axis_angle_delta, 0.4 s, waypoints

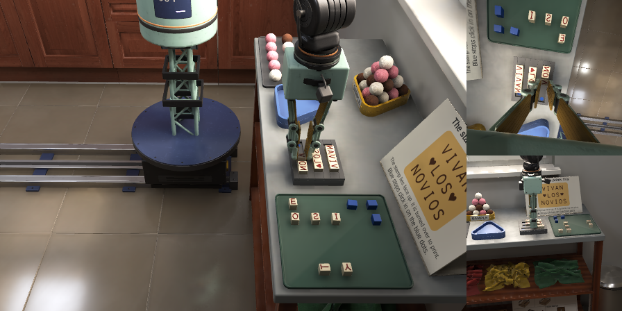R 806 360 59, 0 0 -100, 0 -100 0, 19. Base. Camera 1583 189 751, -73 1 -68, 0 100 1

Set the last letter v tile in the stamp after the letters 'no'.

position: 0.2 0.0 -0.7; rotation: 0.29 -0.96 0.02 0.2; gripper: 1.0
base: 0.0 0.0 0.0
